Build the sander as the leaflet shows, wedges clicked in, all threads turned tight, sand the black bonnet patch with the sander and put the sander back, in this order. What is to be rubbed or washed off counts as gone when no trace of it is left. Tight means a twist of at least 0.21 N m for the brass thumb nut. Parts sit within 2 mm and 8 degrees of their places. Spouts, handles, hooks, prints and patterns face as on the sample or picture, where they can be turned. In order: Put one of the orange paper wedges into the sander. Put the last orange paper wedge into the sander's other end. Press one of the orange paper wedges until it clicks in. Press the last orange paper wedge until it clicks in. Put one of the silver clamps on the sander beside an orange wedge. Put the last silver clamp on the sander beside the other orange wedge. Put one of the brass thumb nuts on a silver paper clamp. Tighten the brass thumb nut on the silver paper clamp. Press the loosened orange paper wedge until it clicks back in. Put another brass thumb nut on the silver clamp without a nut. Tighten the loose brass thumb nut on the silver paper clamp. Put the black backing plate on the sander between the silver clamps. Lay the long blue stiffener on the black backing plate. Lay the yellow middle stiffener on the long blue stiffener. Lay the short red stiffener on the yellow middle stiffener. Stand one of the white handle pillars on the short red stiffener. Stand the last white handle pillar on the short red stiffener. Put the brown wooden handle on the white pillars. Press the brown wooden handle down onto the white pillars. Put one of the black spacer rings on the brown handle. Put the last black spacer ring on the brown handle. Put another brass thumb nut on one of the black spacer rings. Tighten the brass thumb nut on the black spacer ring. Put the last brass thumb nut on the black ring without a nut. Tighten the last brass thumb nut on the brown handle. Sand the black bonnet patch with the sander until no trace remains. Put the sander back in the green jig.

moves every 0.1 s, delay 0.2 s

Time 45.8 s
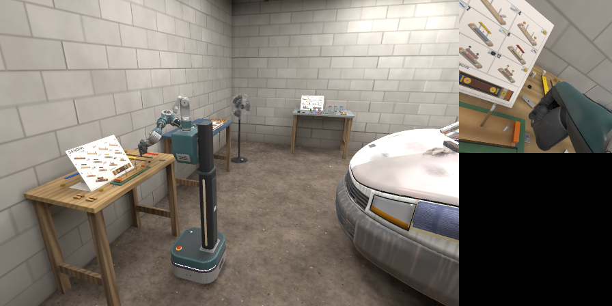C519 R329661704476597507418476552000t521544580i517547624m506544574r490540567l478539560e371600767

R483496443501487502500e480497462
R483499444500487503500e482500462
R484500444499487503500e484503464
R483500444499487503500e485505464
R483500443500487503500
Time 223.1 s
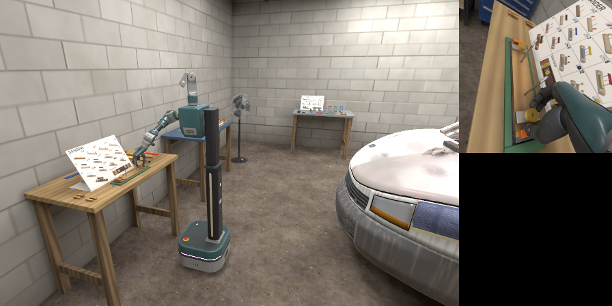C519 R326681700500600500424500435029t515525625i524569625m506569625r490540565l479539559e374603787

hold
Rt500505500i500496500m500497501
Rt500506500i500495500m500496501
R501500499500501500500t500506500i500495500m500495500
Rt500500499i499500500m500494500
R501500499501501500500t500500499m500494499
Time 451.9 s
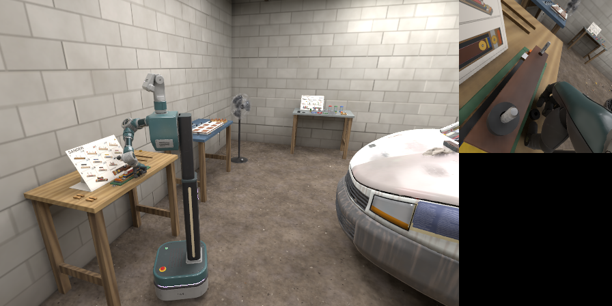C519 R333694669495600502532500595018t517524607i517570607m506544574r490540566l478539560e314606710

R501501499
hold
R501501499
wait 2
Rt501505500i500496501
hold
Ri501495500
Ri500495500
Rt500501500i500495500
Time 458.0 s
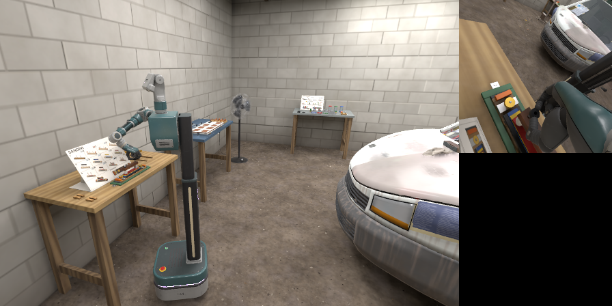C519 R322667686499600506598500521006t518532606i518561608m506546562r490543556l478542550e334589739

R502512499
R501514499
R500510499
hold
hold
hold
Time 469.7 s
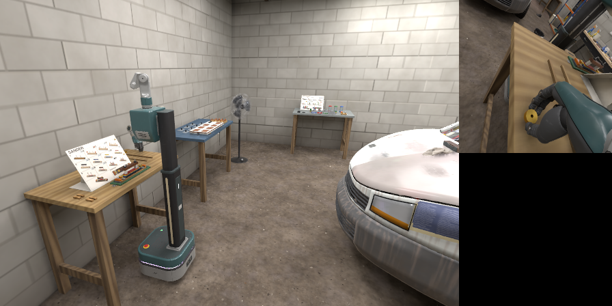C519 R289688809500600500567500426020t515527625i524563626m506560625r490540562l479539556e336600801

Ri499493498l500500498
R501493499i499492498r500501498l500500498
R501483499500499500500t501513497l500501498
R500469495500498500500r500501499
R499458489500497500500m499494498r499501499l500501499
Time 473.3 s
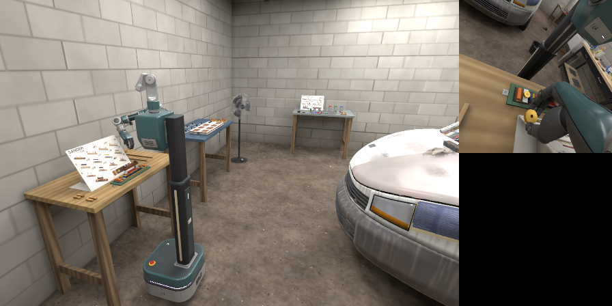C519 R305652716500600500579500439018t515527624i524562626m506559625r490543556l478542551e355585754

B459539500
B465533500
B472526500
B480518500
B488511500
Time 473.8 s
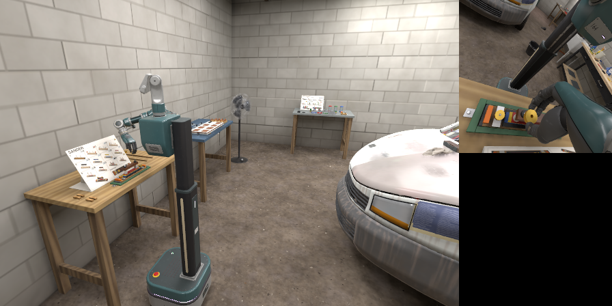C519 R320652690500600500579500439018t515527624i524562626m506559625r490543556l478542551e370585728

hold
hold
hold
hold
hold
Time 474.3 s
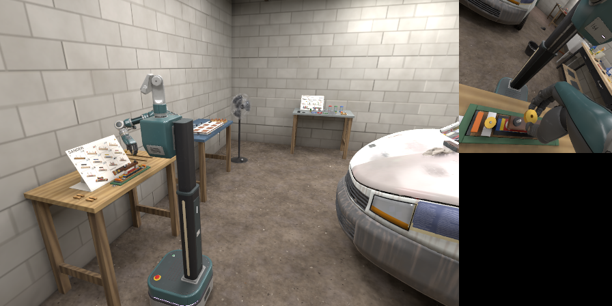C519 R322652686500600500579500439018t515527624i524562626m506559625r490543556l478542551e374585721

R503504497
R503509498
R503509499
hold
hold
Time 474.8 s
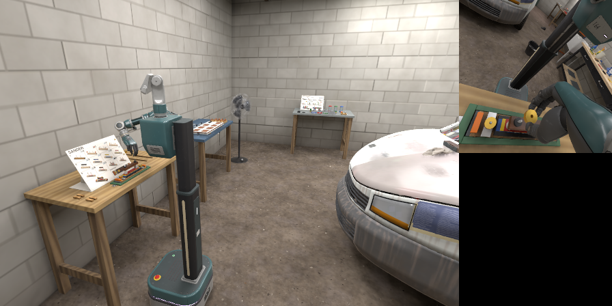C519 R323654685500600500579500439018t515527624i524562626m506559625r490543556l478542551e374586721

hold
hold
hold
R500500499
hold
R500500499
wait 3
R500505500
R500511501
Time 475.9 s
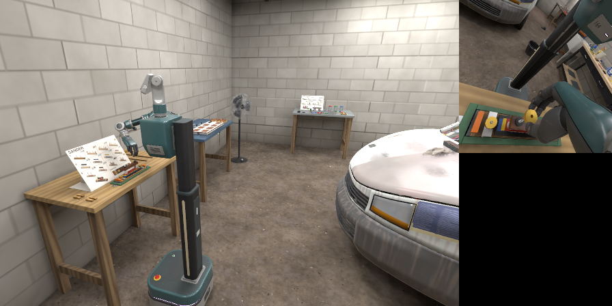C519 R323655685500600500579500439018t515527624i524562626m506559625r490543556l478542551e374586721

R500512501
R500509500
R501507499
R501506498
R501504498
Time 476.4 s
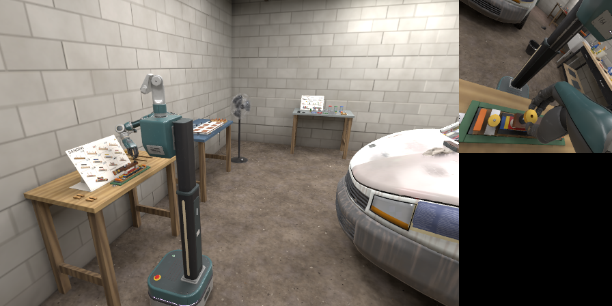C519 R322660686500600500579500439018t515527624i524562626m506559625r490543556l478542551e374588721

hold
hold
hold
R501503499
R501506499
R500506499t502516496i498490497m501496499
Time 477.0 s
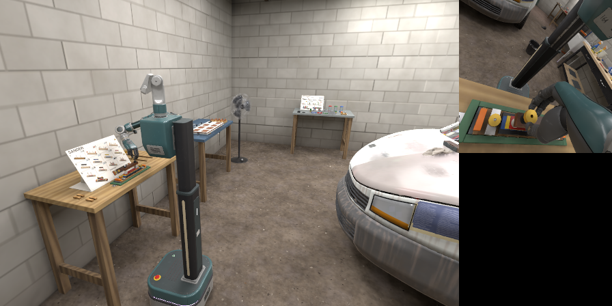C519 R322662686500600500579500439018t515527624i524562626m506559625r490543556l478542551e373589720

hold
hold
hold
R501499499500500501500t503520494i498487496m499492497
R501499499500504501500t503522493i498486495m499491496
R501498499500522501500e513498507
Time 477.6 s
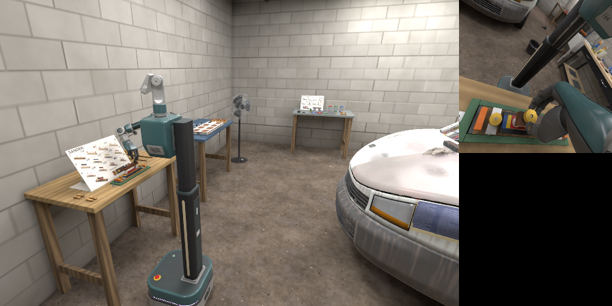C519 R322664686500600500579500439018t515528624i524563626m507560626r490543556l478542551e373590720

R500499499500542500500
R500498499500554500500
R500499499500557500500e545501516
R500498499500557500500
R500499499500557500500e546496511
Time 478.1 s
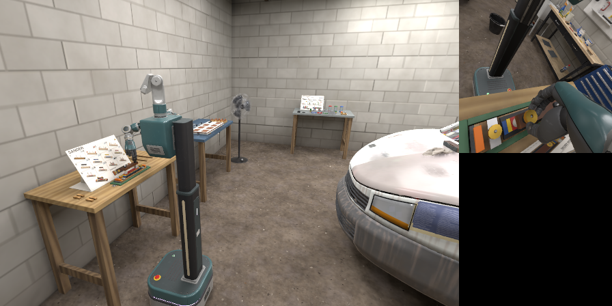C519 R322664686500600500534500406018t514528624i524562626m506559625r490543556l478542551e383590725

R500499499500556500500
R500499499500554500500
R500499499500547500500
R500499499500540500500e523494502
R500499499500536500500
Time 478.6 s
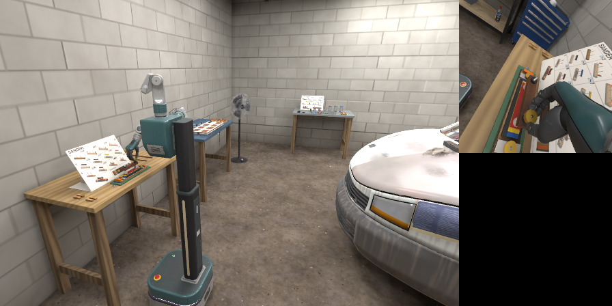C519 R322664687500600500443500418018t514528624i524562626m506559625r490543556l478542551e405588730

R501499498500534500500t505522492
R501500498500534500500
R501500498500534500500
R501499498501535500500
R501500498501537499500
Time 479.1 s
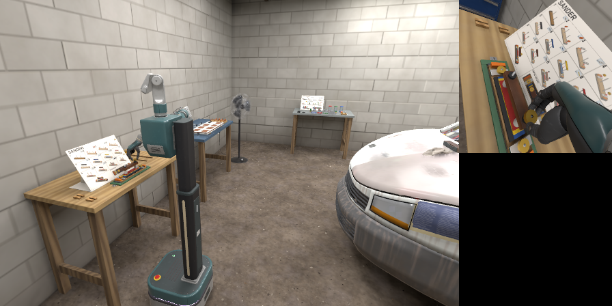C519 R322664687500600500406500465018t514527624i524561625m506559625r490543556l478542551e413587730

R501499499500540499500
R501500499500545500500t506523493
R501500499501551500500e463509497
R501500499501556499500
R501500499501557499500
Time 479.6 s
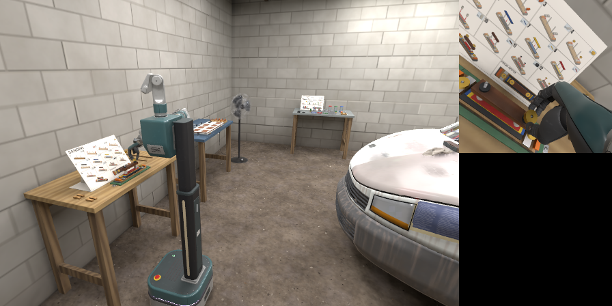C519 R322664687499600500405499532018t514527624i524561625m506559625r490543556l478542551e410590730

R501500499500558499500e444512485
R502500498500557499500
R502500498501557498500
R502500498501557498500e459512481
R502500498500546498500e469501485
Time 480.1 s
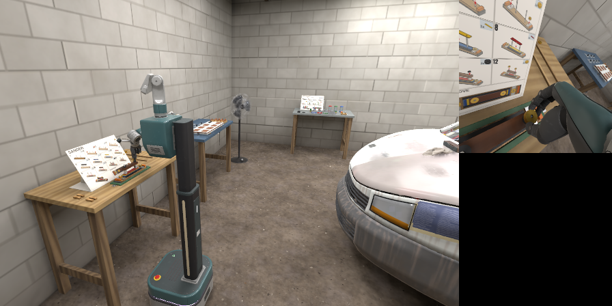C519 R322663687498600499473500596017t514527624i524561625m506559625r490543556l478542551e385595725

R501500498500525499500
R502500499500508498500
hold
hold
R500500497t504518495i498491497m500495498e498496500
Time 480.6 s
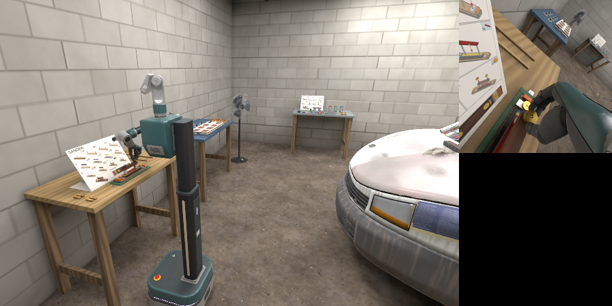C519 R322663687499600500524500597018t514527624i524561625m506558625r490543556l478542551e373598719

R500500496t502506499i499497499m500498499e496494499
Rt500499500i500501500m500501500e496492499
R500500497500499499500t500498500
Rt500498500i500501500m500501500
Rt500498500i500502500m500502500
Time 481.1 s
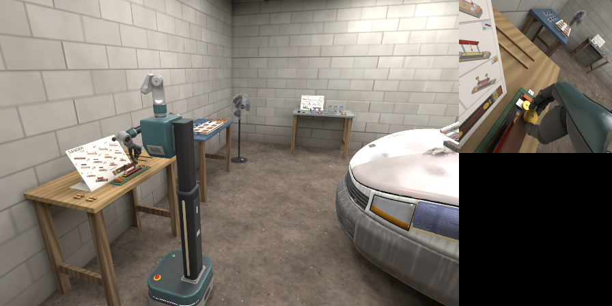C519 R322663687499600500524500597021t514526624i524563626m506560625r490543556l478542551e371596719

Rt501495500i500506500m500507500r500499501l500499501
Rt501498500m500509499r500500503l500500503
Rt501500500m500508499r500499504l501498505
R502500498500500500500t500502500i500501500m500503500r500496505l500499503
Rr500498506l501498503
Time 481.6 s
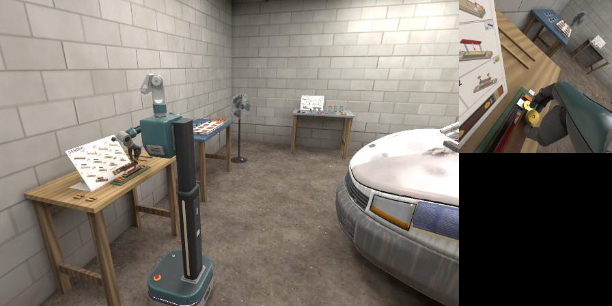C519 R322664687499600500523500597032t515522624i524569626m506569625r490543558l478541553e371595719

R503499498t500501500m500498500l501499504
R503499497500496499500m500499500r500501503l501499503
R503500498500477499500r500500502e511492507
R502500499499456500500l500500501
R502499499499443501500e539483519
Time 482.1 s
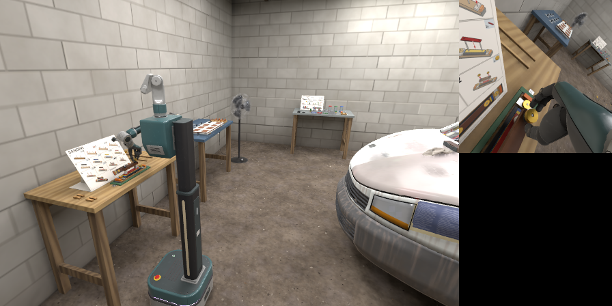C519 R323664686500600500519500598031t515524624i524570626m506570625r490541565l479539559e371595719

R502499499500441501500
R501499499500441501500
R500500499500441501500
R500499499499441501500e562492512
R500499499499443501500
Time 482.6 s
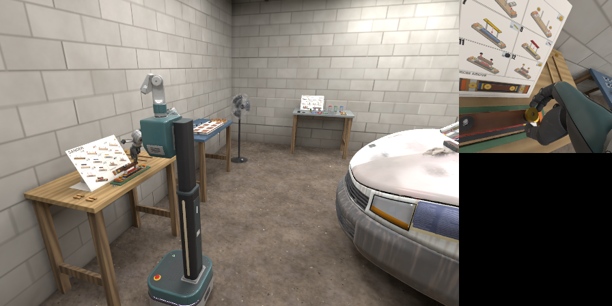C519 R323664686501600500431501572031t515524624i524570626m506570625r490540566l479539560e390589727

R500498499499450501500
R500499499499457501500
R500499499499462501500
R500499499499465501500
R500499499500468501500
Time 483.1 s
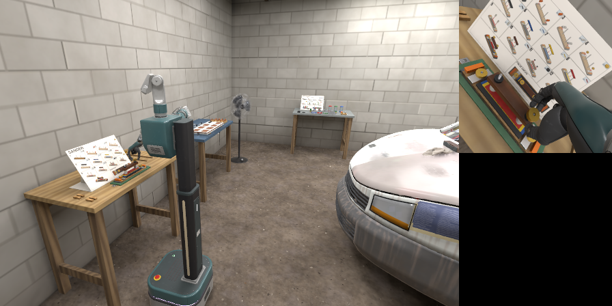C519 R323664686501600500400501493031t515524624i524570626m506570625r490540566l479539560e412586730

R499499499500470501500e494489499
R500499499500470501500e493496500
R499499499500468501500e493505501
R501500498500464500500
R501499498499462501500
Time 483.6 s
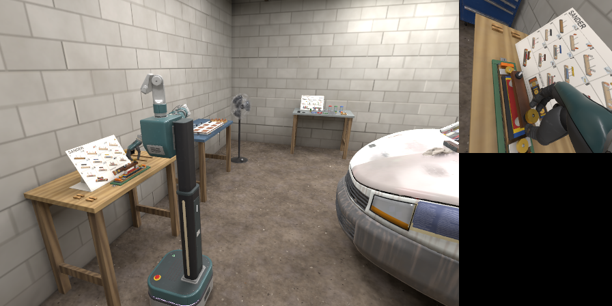C519 R323664687500600500418500443031t515524624i524570626m506570625r490540566l479539560e411583730

R500498497499456501500
R500499497499448501500
R500499497500442501500e457518492
R500500498500441501500
R501500498500441500500
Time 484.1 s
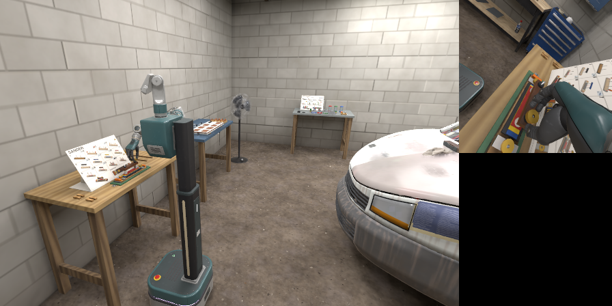C519 R323664687500600500479500402031t515524624i524570626m506570625r490540566l479539560e401587729

R501499499500440500500e450502483
R501500498501440500500
R501500499501441501500e458492481
R501500499501455500500
R501499500501476500500
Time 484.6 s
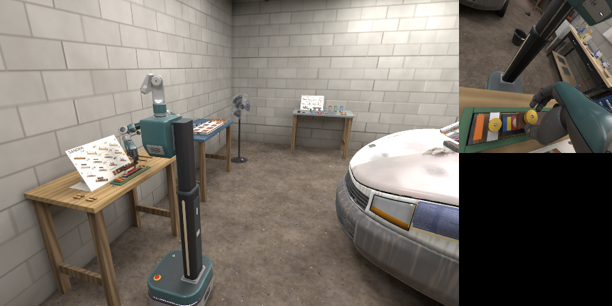C519 R322664686500600499572499431031t515524624i524570626m506570625r490540566l479539560e378592722

hold
hold
hold
R499499499501501500500t500503500i500495499m500497500
R499499500t500505500i500493499m500496500
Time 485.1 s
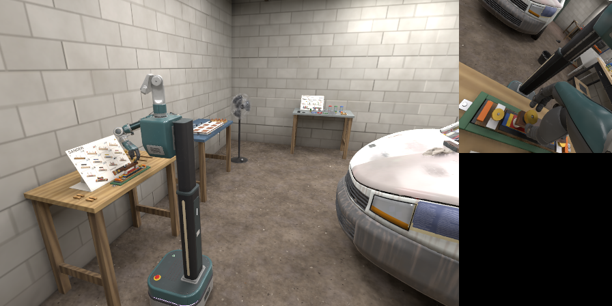C519 R323664686500600499590500457031t515524624i524570626m506570625r490540566l479539560e370590719

R499499500501501500500i500494500m500496500
Rt500504500i500496500m500495500
R501500499500501500500t500499500i499501500m500495500
R501500499500505500500t500501500i499498500m501500500
R500500499500524500500t501510498i499494499m500498499r500500499l500500499
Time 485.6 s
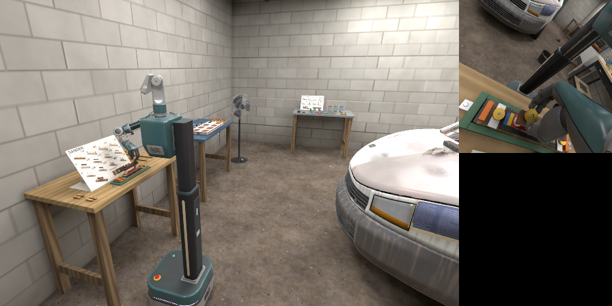C519 R322663687500600500590500456022t515527625i524565626m506565625r490540566l479539560e370590718

R500500500501544500500t502517496i499491498m500495498r500500497l501500497e528501514
R501499500501556500500i499491497m499493497
R502499500500559500500t502515496i498490497r500500497l501501497e546498519
R502500499500559501500t503517494m500491496r500500497l501500497
R502499499500560501500t504519493i498489496m500491496r500500497l500500498
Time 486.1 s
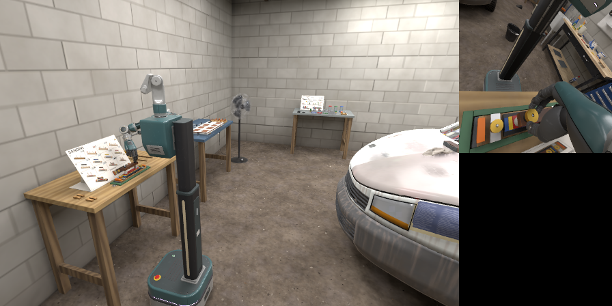C519 R322664687501600501549501413020t514529624i524564626m506565625r490540563l479539557e379591723

R502499499500559500500t504520493i498488496m500490496r500500497l500500498e552497511
R502499499500558500500r500500497l500500498
R502500499501551500500l500501498
R502500498501544500500
R502500498501539500500r500501498l500501499
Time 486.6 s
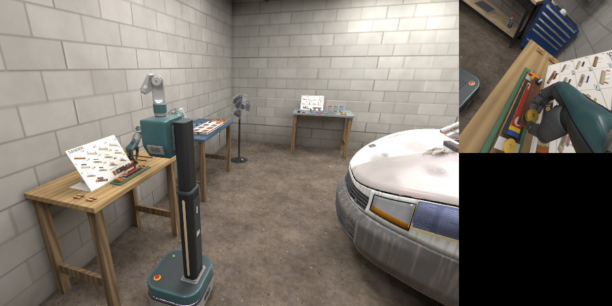C519 R323664687501600500452501412019t514530624i524564625m506564625r490540559l479539553e403589729

R502500498500537501500e518495501
R502500498501535501500
R502500497501533500500t504520494r499502499l500501499
R502500497501533499500
R502500498501535500500
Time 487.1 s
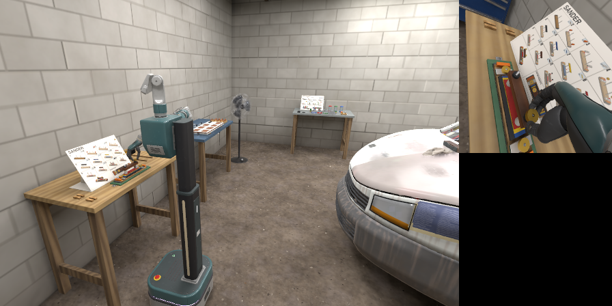C519 R323664687500600500409500459019t514530624i524564625m506564625r491541557l478541552e414587730

R502500498501537500500
R501500497501541500500
R501501497501547500500
R501501497501553500500
R500501498501557499500e445512492
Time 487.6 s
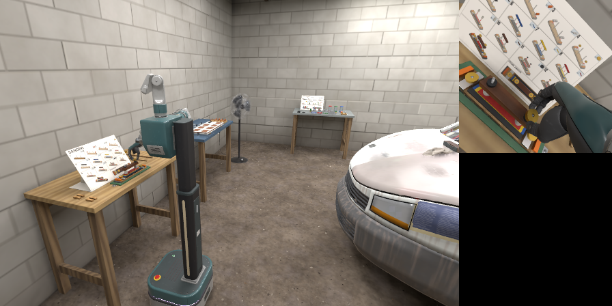C519 R323664687500600500402500522019t514529624i524564625m506564625r490542556l478542551e412590730

R500500498501559499500
R500500498501560499500
R500500498501560499500e447516480
R500500497501559499500e453513479
R500500497501554498500e460502481
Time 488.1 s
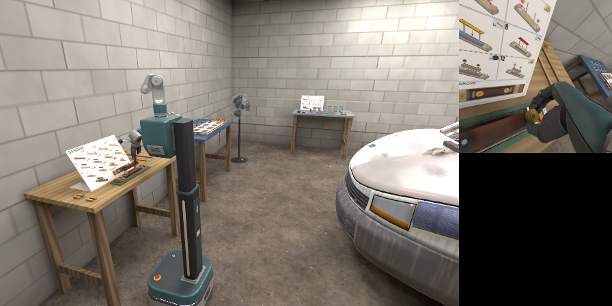C519 R323664687499600499464500593019t514529624i524563625m506564625r490542556l478542551e387596725

R501500497501535498500e475497488
hold
Rt506520493i499490497m499490496
hold
R500500498500500500500t504519494m499491496
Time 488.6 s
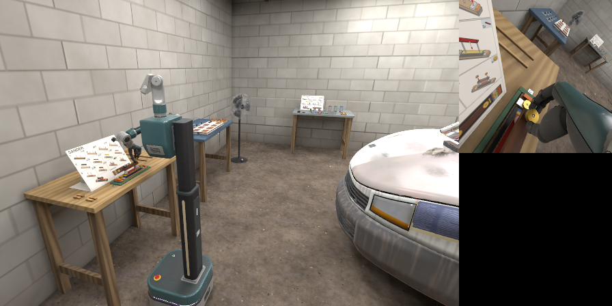C519 R323664686500600500525500597019t514529624i524563625m506564625r490542556l478542551e372598719

R500500498t501509498i499495499m500496499
Rt499499500i499500500m501500500e499495500
R500500498500499500500t499499500i499501500m501501500e498492500
Rt500498500i500501500m500501500e498491500
R501500498500485500500t500498500i500501500m500502500
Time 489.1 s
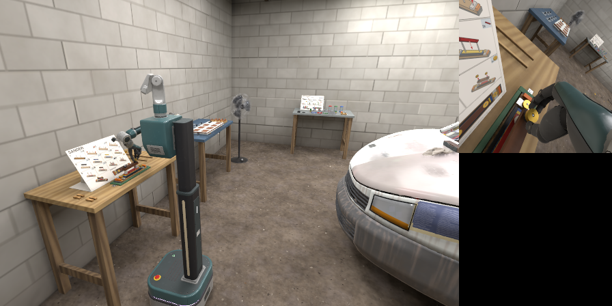C519 R323664686500600500524500597022t514528624i524565626m506565625r490542556l478542551e371598718

R501500499500463500500t500497500i500502500m500503500e519485512
R503500499500447500500t500497500i500503499
R503499499499442500500i500502499
R502499500499441500500r500498502l500499501
R501499500500441501500t501500500r500498506l501498505
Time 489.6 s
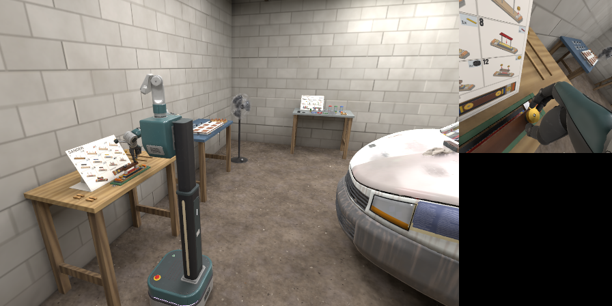C519 R323664686500600500473500596029t514525624i524568625m506569625r490542556l478542551e377592722

R501499500500441501500r500500505l500499504
R501499499499442501500r500500503l500499503
R500498500499447501500r500500502l500500502e548492505
R500498500499455501500r500500502
R499499500499461501500r500500502l501500502
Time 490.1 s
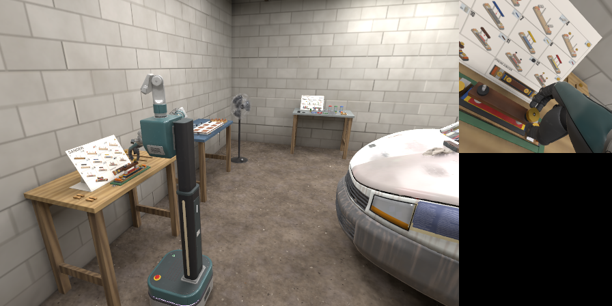C519 R323664686501600501404501528030t515525624i524569625m506569625r490541561l478540556e405588730

R499500500499464500500r500500502
R499499500500466501500r500500502l500500502
R500499500500468501500r500500502l500500502
R500499500500468501500
R500499499500467500500r500499501e492503501
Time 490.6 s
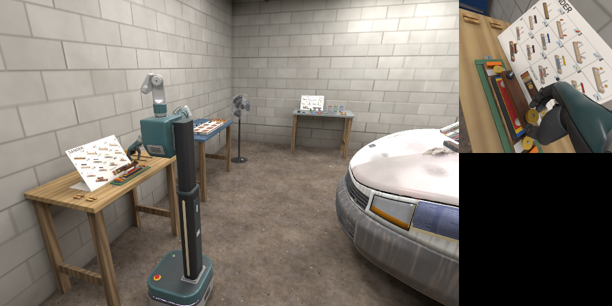C519 R323664687500600501407501464030t515525624i524569625m506569625r490541565l478539559e414585730

R500499498500464500500
R500499498499462500500
R500498498499458501500
R500499498499450500500
R500500498500443500500e458517493
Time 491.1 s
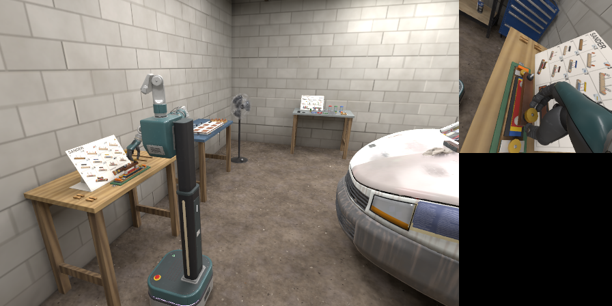C519 R323664688500600501443501418030t515525624i524569625m506569625r490540566l478539560e408586730

R499499497500440501500
R500500498500441500500
R500499498500441500500e448501483
R500500498500440500500
R500500498501440500500e456493480
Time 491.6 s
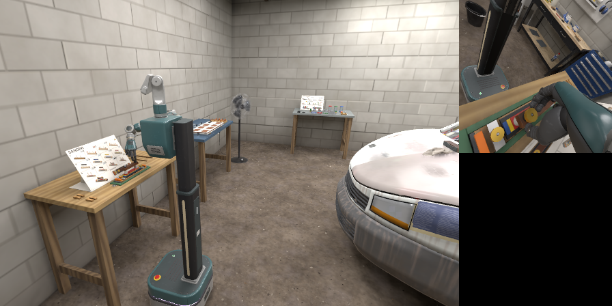C519 R322664687500600500535500406030t515525624i524569625m506569625r490540566l478539560e388592726

R501500499501451500500
R501499500502472500500
R501500500501490500500
hold
hold
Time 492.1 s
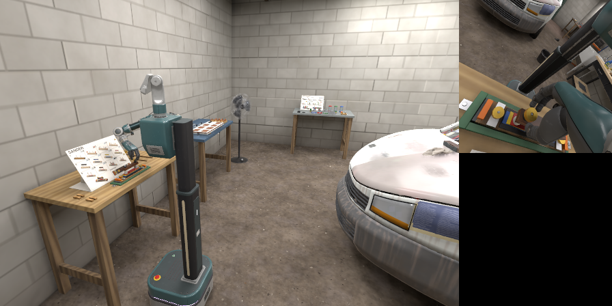C519 R322664687500600500590500456030t515525624i524569625m506569625r490540566l478539560e370591719

R501499498t500502500i499499500m500498500
R502499498501501500500t500504500i499496500m500495500
Rt500504500m500495500
Rt500504500i500501500m500495500
R501499499500501500500t500504500m500500499
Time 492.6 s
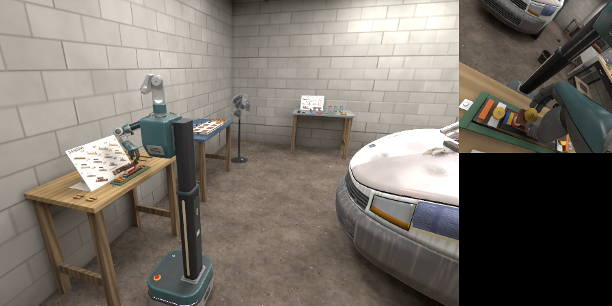C519 R322664687500600500590500456025t515527624i523568625m506566625r490540566l478539560e370591718

R501499499500505500500t500504499i500497500m500498499
R501499500500523500500t501511497i499493499m500494498r500500497l501500498e513499507
R501499500501544500500t502517495i499490498m499490497
R502499500501556500500t502516495r500500497l501500497
R502499500500559500500t503517494i499491497m500491496r500500497e547500519
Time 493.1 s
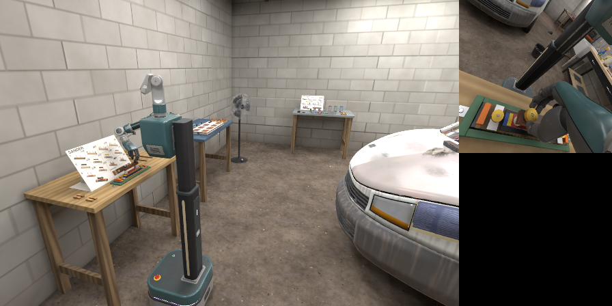C519 R322664687500600500579500439020t514530624i523566625m506564625r490540564l479539558e372590720

R502499499500560500500t504518494i499491497r500500497l501500498
R502499499500560500500r500500497l500500498
R503499499500560500500r500500497l500500498e552496511
R503499498500558501500
R503499498501552500500t505518494r500501498l500501498
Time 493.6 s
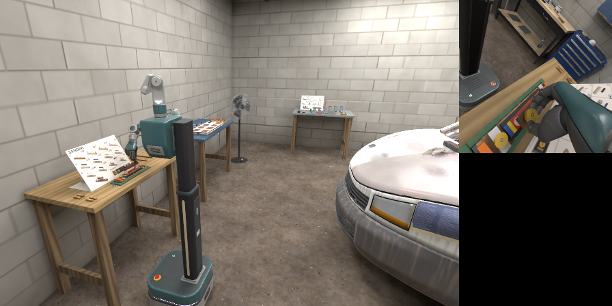C519 R323664687501600501490501400018t513531624i524565625m507563625r490540560l479540555e394591728

R502500498501544500500
R502500498500539500500
R502500497500537501500r500501499l500501498
R503500497500535500500
R502500496501533500500
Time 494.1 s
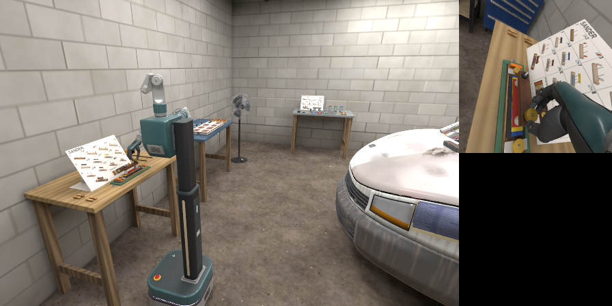C519 R323664688501600500421501438018t514531624i524566625m507563625r490541558l478541552e412588730

R502500496501534500500t505518494r499501499
R502500496501536500500
R502500496500537500500
R501500496500540500500
R501500496501547500500e469508499
